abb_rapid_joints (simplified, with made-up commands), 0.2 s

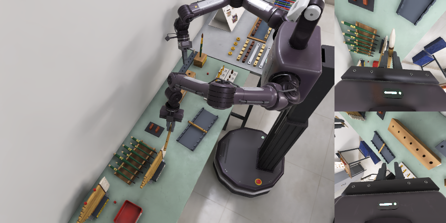R joints 98 29 -108 67 -68 48 107, 555 -94 1049, -25 56 -79, 36 -70 -61, 22. L joints 116 29 -140 88 -72 12 51, 531 323 998, -1 35 -94, -100 0 1, 12. Torso joints 801. Base. Camera 331 986 2220, 17 -52 -84, -96 -27 -3
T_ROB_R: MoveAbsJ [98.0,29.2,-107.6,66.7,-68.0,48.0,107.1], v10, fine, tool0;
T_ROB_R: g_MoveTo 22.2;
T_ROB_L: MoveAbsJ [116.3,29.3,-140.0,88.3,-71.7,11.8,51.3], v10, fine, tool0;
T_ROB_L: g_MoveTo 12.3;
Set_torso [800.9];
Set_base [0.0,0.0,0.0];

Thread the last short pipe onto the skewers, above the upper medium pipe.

T_ROB_R: MoveAbsJ [98.1,29.0,-107.6,66.9,-68.0,47.7,107.4], v10, fine, tool0;
T_ROB_L: MoveAbsJ [113.5,33.7,-139.6,82.0,-72.1,4.5,36.6], v400, fine, tool0;
T_ROB_L: g_MoveTo 0.3;
Set_torso [800.1];
Set_base [0.0,-0.1,0.0];
